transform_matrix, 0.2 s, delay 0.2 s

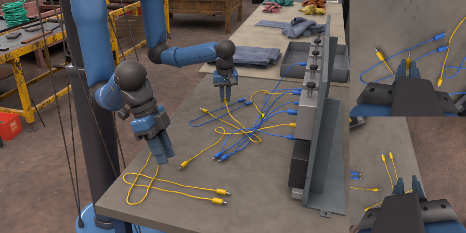R 406 -440 173, 37 -4 -93, -9 -100 1, 24. L 401 187 64, -3 18 -98, 92 38 4, 13. Base. Camera 732 -1136 681, -35 82 -46, 93 37 -4
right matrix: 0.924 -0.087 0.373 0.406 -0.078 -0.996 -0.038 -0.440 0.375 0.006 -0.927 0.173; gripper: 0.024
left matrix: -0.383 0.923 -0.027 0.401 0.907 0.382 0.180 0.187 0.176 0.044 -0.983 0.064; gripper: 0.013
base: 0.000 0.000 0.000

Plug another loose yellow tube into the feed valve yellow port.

right matrix: 0.924 -0.087 0.372 0.406 -0.078 -0.996 -0.038 -0.440 0.374 0.006 -0.927 0.173
left matrix: 0.052 0.996 0.066 0.458 0.974 -0.065 0.217 0.182 0.221 0.053 -0.974 0.100; gripper: 0.000
